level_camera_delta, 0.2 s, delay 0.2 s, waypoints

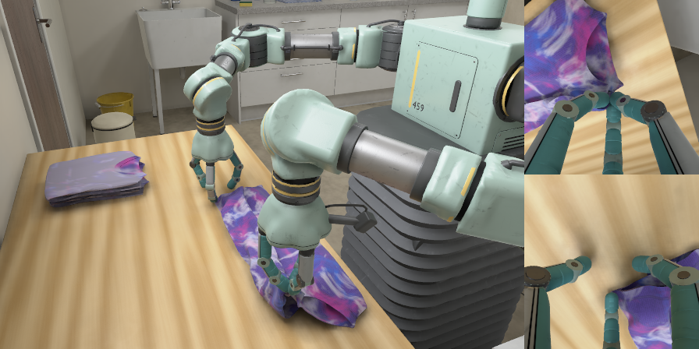R -108 490 820, 0 100 7, 83 4 -56, 54, tips 0 -35 146, 30 18 147, -30 18 147. L 40 420 439, 0 100 0, 36 0 -93, 0, tips 0 6 148, 8 -7 147, -7 0 146. Base. Camera 509, 0 49 87, 100 0 0

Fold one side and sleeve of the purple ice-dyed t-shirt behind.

R500503501499502500501t500499500i500500500m499501500 L500500500500500500525t500476484i473518478m526511480
